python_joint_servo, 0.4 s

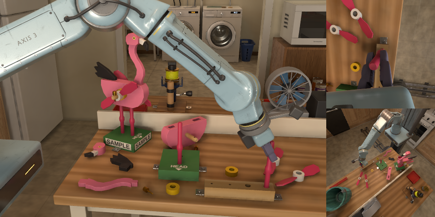R joints -23 59 -16 73 27 25 148, 768 183 122, 48 13 -87, 26 -97 0, 11. Torso joints 579. Base. Camera 596 -534 518, -11 92 -37, 99 11 -1
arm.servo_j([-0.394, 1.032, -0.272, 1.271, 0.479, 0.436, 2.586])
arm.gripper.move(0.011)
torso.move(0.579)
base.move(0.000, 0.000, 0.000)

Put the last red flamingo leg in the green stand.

arm.servo_j([-0.416, 0.985, -0.307, 1.278, 0.459, 0.492, 2.590])
arm.gripper.move(0.000)
